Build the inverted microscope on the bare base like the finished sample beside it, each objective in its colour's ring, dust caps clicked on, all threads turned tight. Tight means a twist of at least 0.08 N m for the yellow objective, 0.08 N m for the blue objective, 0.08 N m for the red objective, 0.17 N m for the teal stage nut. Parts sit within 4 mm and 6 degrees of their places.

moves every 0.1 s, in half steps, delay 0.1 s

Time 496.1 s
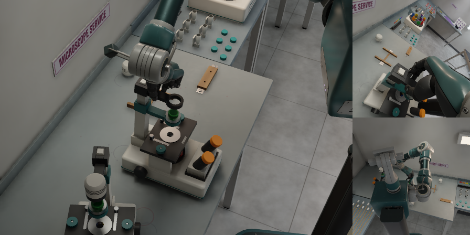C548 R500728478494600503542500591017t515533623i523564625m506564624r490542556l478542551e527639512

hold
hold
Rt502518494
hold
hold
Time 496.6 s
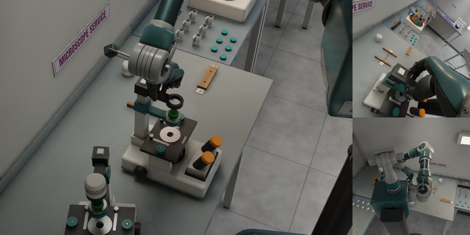C548 R500728477494600503542500591017t515533623i523564625m506564624r490542556l478542551e527639512

R501500499t501512497i499494499m500493498
Rt500503500i500499500m500498500
Rt500499500i500501500m500501500
Ri500501500m500501500
Rt500500499
hold
R503496497t500498500i500503500m500503500
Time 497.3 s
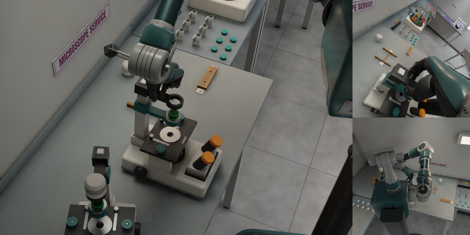C548 R500728478494600503542500591021t515530623i523566625m506566625r490542556l478542551e527639512

R507488496t500496500i500504500m500505500
R511472494t500497500m500504500
R515450495499498501500t500490501i500508500m500508500r500500503l501498502
R514432505496498502500t500485501i500514500m500512500r500499504l500499503
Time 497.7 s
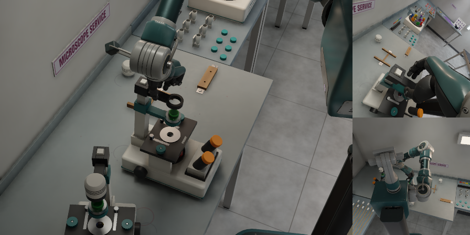C548 R501724477494600503542500591029t515527623i523570625m506571625r490542556l478542551e527638513

R508420527492494500500i500511500r500500505l500498506
R496420551487488502500t500492500r500500504
R482434568483484503500r499500503l500500503
R474456580480482503500l501500502
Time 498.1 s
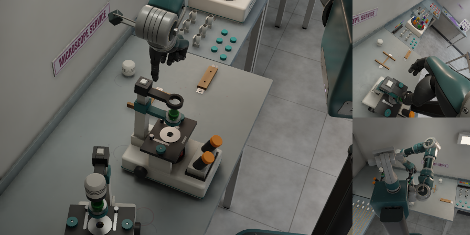C548 R501709484493600495536507593055t515512624i523582625m506582625r490542562l478539557e534628523

R467480584479480505500r500500502e554498592
R463500589482476508500
R462516593485474510500r500499501l500500501
R463532597488474510500r500499501
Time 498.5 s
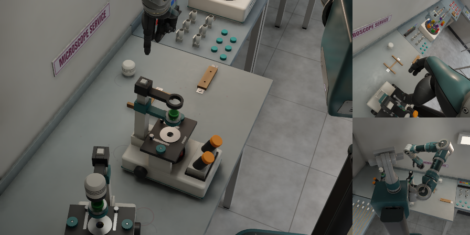C548 R494706502491598480521521596056t515512624i523582625m506582625r490542564l479539559e545627541

R463544597493476510500
R466554594499476510500r500499501
R467560590502476510500e530554547
R471566589506478508500e527556542
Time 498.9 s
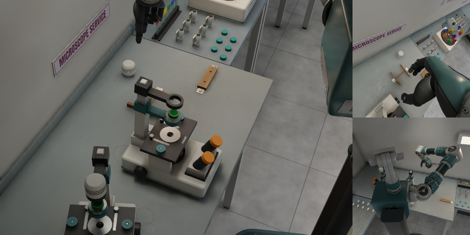C548 R487715522489596474502526597056t515512624i523582625m506582625r490540566l478539559e554635555

R474570586509480505500e518566533
R478574584513480504500e516558526
R481578581514478502500
R481578578516478501500e502554510
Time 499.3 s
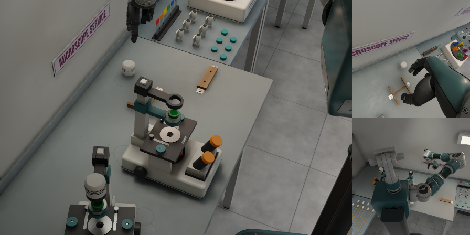C548 R482730541490597479487520597056t515512624i523582625m506582625r490540566l478539559e558647562

R482582574517480500500e496556504
R484586573518482498500
R485590566520484497500
R485594557518484495500
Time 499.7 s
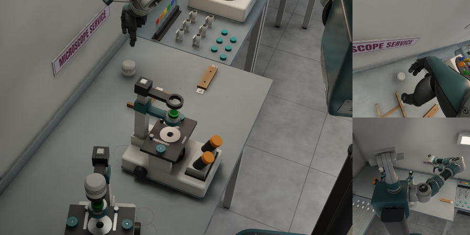C548 R478747557495599489473509596056t515512624i523582625m506582625r490540566l478539559e558657564

R487602548515486495500e474574478
R488602539511490497500e475574474
R495594523507494498500
R496576510506498500500
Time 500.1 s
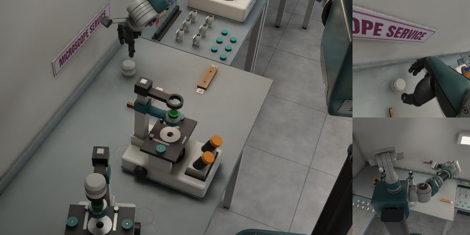C548 R476767568499600498465502594056t515512624i523582625m506582625r490540566l478539559e553669560

R500554500
R500532497501500501500
R503512497
hold
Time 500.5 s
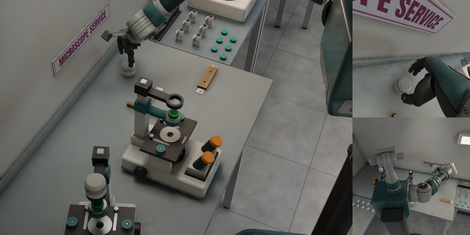C548 R475777569500600500464500593056t515512624i523582625m506582625r490540566l478539559e550676555

hold
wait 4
R501496496
hold
hold
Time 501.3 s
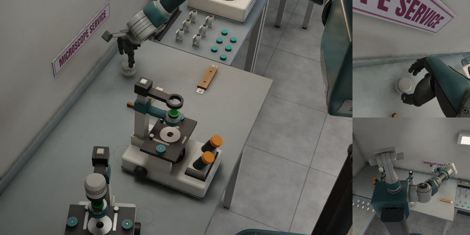C548 R475777569499600500464500593056t515512624i523582625m506582625r490540566l478539559e550676555

R501498499
hold
R504506501
R506516505
R507530507
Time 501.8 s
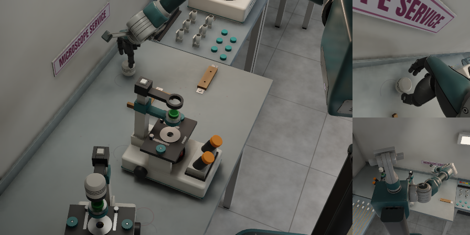C548 R475778569499600500464500593056t515512624i523582625m506582625r490540566l478539559e550677555

R506542505t500501500i500499500m500499500
R504540501m500499500
R503530500t501506500i500497500m500497500
R503514500t500503500
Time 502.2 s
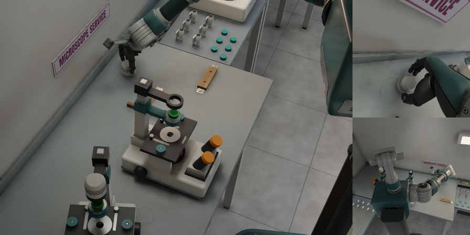C548 R476785570500600500464500593054t515512624i523581625m506581625r490540566l478539559e549682553

Rt500504500
R503498497t500499500
Rt500501500m500499500
Rt500507499i500497500m500496499r500500499l501500499
Rt500503500m500497500r500500501l501500500
